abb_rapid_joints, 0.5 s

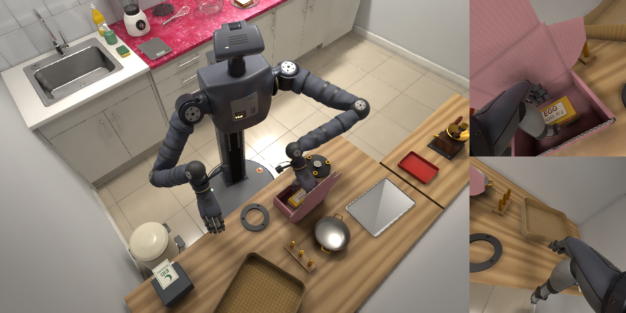R joints 20 42 -4 133 39 -105 30, 456 -286 184, 0 0 -100, 100 0 0, 96, tips 15 -12 123, 21 106 124, 4 106 125, -13 107 122, -28 104 102. L joints 82 37 -107 123 35 -82 114, 474 102 74, 3 -10 -99, -97 -26 0, 57, tips 15 -10 124, 21 -83 125, 4 -82 125, -13 -83 122, -28 -85 109. Torso joints 753. Base. Camera 903 -345 1220, -53 19 -82, 40 91 -5
T_ROB_R: MoveAbsJ [20.1,41.5,-3.5,133.3,39.5,-104.6,30.3], vmax, fine, tool0;
T_ROB_R: g_MoveTo 96.0;
T_ROB_R: Set_thumb [15.0,-12.0,123.1];
T_ROB_R: Set_index [21.1,105.6,124.2];
T_ROB_R: Set_middle [4.0,106.3,125.3];
T_ROB_R: Set_ring [-12.5,106.7,121.6];
T_ROB_R: Set_little [-28.1,104.4,102.2];
T_ROB_L: MoveAbsJ [82.3,36.8,-107.3,123.2,34.6,-82.5,114.3], vmax, fine, tool0;
T_ROB_L: g_MoveTo 57.1;
T_ROB_L: Set_thumb [15.2,-10.3,124.1];
T_ROB_L: Set_index [21.1,-82.6,125.3];
T_ROB_L: Set_middle [3.6,-82.2,125.4];
T_ROB_L: Set_ring [-12.8,-83.2,121.5];
T_ROB_L: Set_little [-28.0,-84.9,109.5];
Set_torso [753.1];
Set_base [0.0,0.0,0.0];

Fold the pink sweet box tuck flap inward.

T_ROB_R: MoveAbsJ [20.6,41.5,-3.5,133.3,39.7,-105.0,30.4], vmax, fine, tool0;
T_ROB_R: Set_thumb [14.9,-12.0,123.1];
T_ROB_L: MoveAbsJ [96.5,41.7,-101.3,135.9,45.5,-87.0,105.6], vmax, fine, tool0;
T_ROB_L: g_MoveTo 57.0;
T_ROB_L: Set_thumb [15.2,-11.2,124.1];
T_ROB_L: Set_index [21.0,-82.3,125.3];
T_ROB_L: Set_middle [3.6,-82.4,125.4];
T_ROB_L: Set_ring [-12.7,-83.4,121.5];
T_ROB_L: Set_little [-27.9,-85.1,109.4];
Set_torso [750.7];
Set_base [0.2,0.0,0.0];
